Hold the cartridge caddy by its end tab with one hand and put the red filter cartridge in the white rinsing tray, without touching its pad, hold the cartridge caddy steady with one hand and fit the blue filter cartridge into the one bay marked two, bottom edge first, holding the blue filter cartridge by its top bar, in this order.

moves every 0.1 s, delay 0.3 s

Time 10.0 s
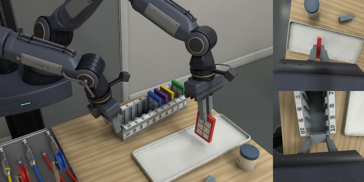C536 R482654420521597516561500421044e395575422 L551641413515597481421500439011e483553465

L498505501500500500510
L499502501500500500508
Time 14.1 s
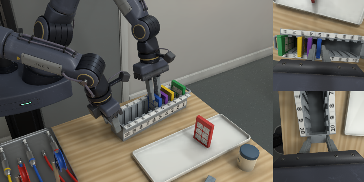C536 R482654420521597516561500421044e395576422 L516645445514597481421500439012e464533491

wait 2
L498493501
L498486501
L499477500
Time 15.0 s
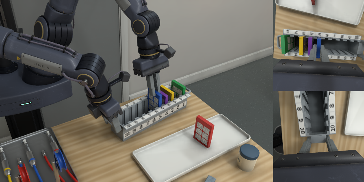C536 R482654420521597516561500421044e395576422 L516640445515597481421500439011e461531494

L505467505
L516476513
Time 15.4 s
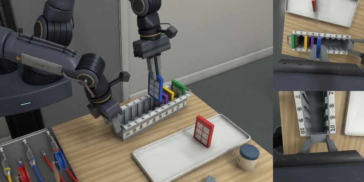C536 R482654420521597516561500421044e395576422 L516624446515597481421500439011e455529502

L529507524
L520514517
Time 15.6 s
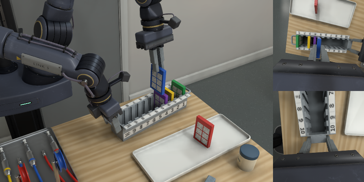C536 R482654420521597516561500421044e395576422 L520619448515597481421500439011e454529503

L509518509
L503518504
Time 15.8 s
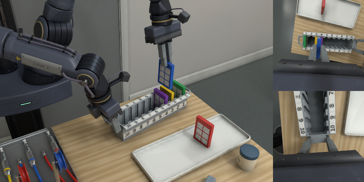C536 R482654420521597516561500421044e395576422 L527618453514597481421499439011e456529501

L500514502
L498507501
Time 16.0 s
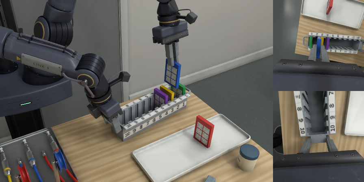C536 R482654420521597516561500421044e395576422 L532621457514597481421499439011e459530499

hold
hold
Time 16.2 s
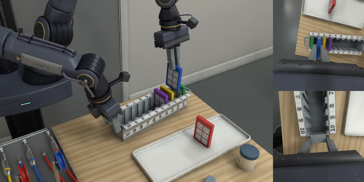C536 R482654420521597516561500421044e395576422 L533625458514597481421500439011e460531497

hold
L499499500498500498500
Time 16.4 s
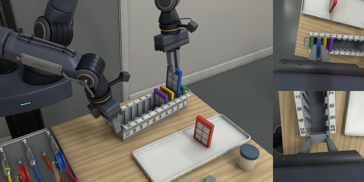C536 R482654420521597516561500421044e395576422 L533627458514597481421500439011e461531496

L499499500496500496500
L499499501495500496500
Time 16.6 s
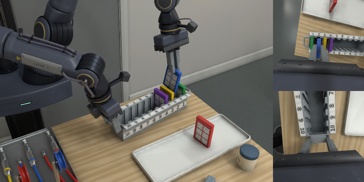C536 R482654420521597516561500421044e395576422 L533627458515597481421500439011e461531496

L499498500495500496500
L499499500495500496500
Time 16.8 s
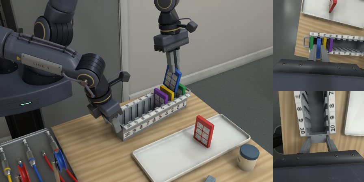C536 R482654420521597516561500421044e395576422 L533627458515597480421500439011e461531497

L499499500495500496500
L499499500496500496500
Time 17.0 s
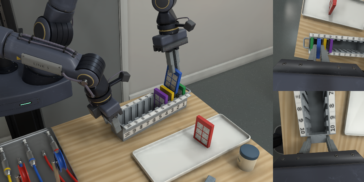C536 R482654420521597516561500421044e395576422 L533627458518595476421500439011e460530498

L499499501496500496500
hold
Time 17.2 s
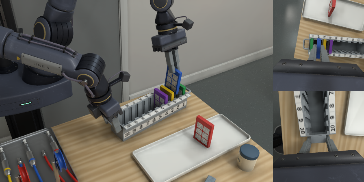C536 R482654420521597516561500421044e395576422 L533627458521594473421500439011e459530499

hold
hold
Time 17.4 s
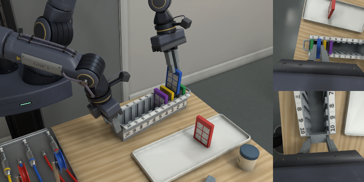C536 R482654420521597516561500421044e395576422 L533627458524592470421501439011e458530500

L498502500
L497505500
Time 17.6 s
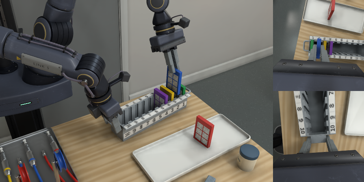C536 R482654420521597516561500421044e395576422 L533628458526591468421501439011e457530501

L498507500
L499507500
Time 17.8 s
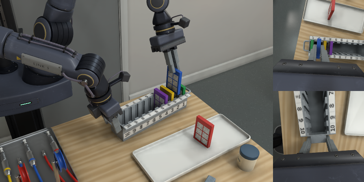C536 R482654420521597516561500421044e395576422 L533628458526591468421501439011e457530501

L499509500
L498513500
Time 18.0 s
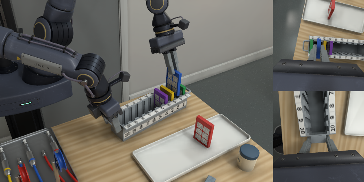C536 R482654420521597516561500421044e395576422 L533629458526591468421501439011e458530500

L498518501
L498522501
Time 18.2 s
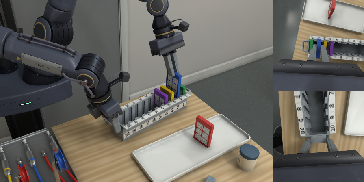C536 R482654420521597516561500421044e395576422 L533631458526591468421501439011e459530500

L499521501
L499518500
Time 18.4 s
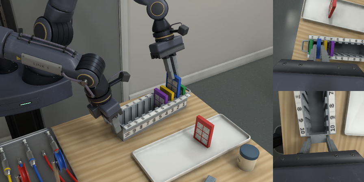C536 R482654420521597516561500421044e395576422 L533635457526591468421501439011e460531498

L499512500
L498508501
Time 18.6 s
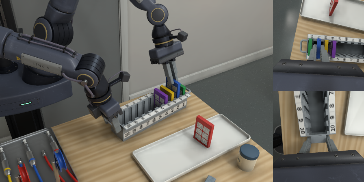C536 R482654420521597516561500421044e395576422 L533640458526591468421501439011e463532496

L498504501
hold
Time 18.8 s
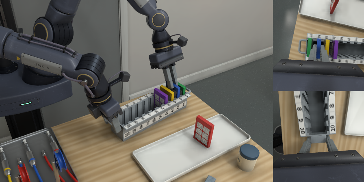C536 R482654420521597516561500421044e395576422 L533644457526591468421501439011e465533495

hold
L499500500500500500510
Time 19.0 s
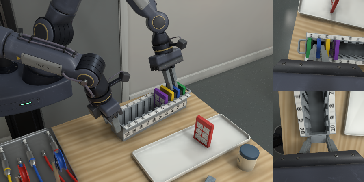C536 R482654420521597516561500421044e395576422 L533645458526591468421501439011e467534494

L499500500500500500508
hold
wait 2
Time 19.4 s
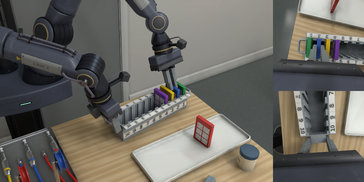C536 R482654420521597516561500421044e395576422 L533645458526591468421501439011e467534494

L499498501
L499494501
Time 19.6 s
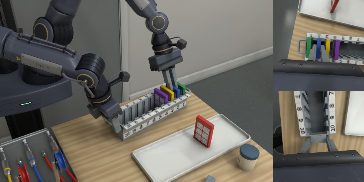C536 R482654420521597516561500421044e395576422 L532645458526591468421501439019e467534494

L499487501
L499478500
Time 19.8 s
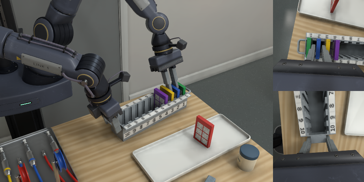C536 R482654420521597516561500421044e395576422 L533646457526591468421501439019e467534494

L498470500
R498499501500500500523 L496464502500500500540
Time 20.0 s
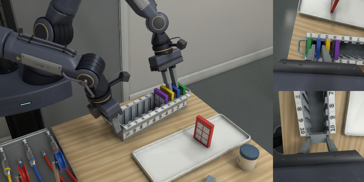C536 R482654420521597516561500421044e395576422 L533645458526591468421501439019e467534494

L493456503500500500540
L485455505500500500540
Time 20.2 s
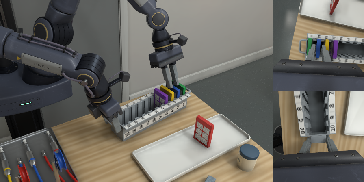C536 R482654420521597516561500421044e395576422 L533641457526591468421501439019e464532496

L475458508500500500540
L474468509500500500540
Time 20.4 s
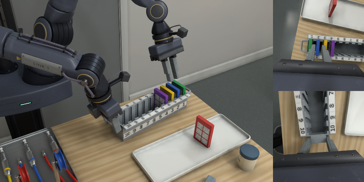C536 R482654420521597516561500421044e395575422 L532633458526591468421501439019e460530499

L479477508500500500529
R499495500 L486487505
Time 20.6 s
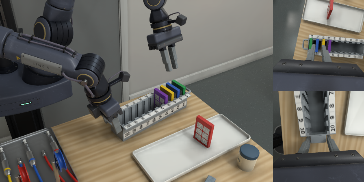C536 R482654420521597516561500420056e395575422 L529623459526591468421501439023e453528505

R499486500
R498474501
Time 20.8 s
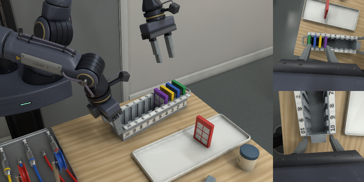C536 R482654420521597516561500421067e395575422 L524616461526591468421501439052e446527512

R496463502 L499499500
R490456503
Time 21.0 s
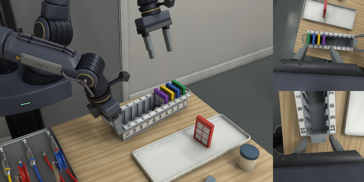C536 R482653420520597516561500421067e395575422 L521613462526591468421501439066e443527515

R481456506
R477462507
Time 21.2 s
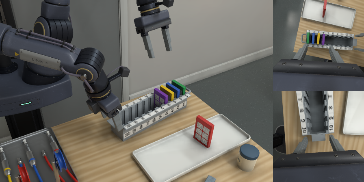C536 R482648420520597516561500421067e394573422 L521613462526591468421501439066e443527515

R480472506
R487483504 L499499501
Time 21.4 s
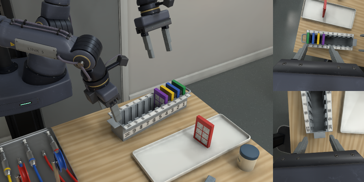C536 R480639420521597516561500421067e392568423 L521613462526591468421501439066e443527515

R494493502
R498498501
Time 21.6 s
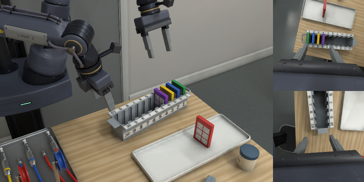C536 R476630422521597515561500421067e386561423 L521613462526591468421501439066e443527515

hold
hold
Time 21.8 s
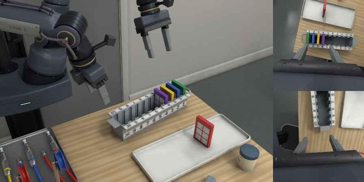C536 R473626423521597515561500421067e384557423 L521613462526591468421501439066e443527515

hold
hold
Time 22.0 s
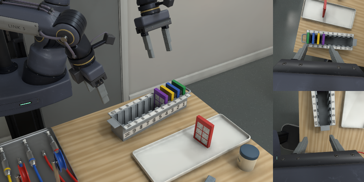C536 R472626423521597516561500421067e383557423 L521613462526591468421501439066e443527515

hold
hold
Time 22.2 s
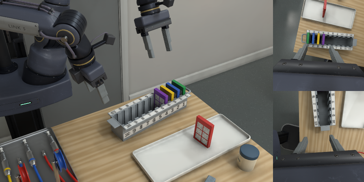C536 R473626423520597516561500421067e383557423 L521613462526591468421501439066e443527515

hold
hold
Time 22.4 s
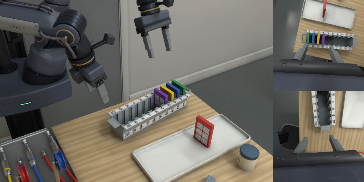C536 R473626423520597516561500421067e383557423 L521613462526591468421501439066e443527515

hold
hold
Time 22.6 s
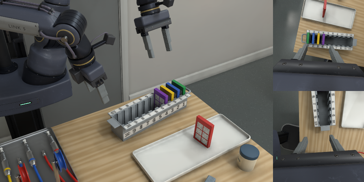C536 R473626423520597516561500421067e383557423 L521613462526591468421501439066e443527515

done
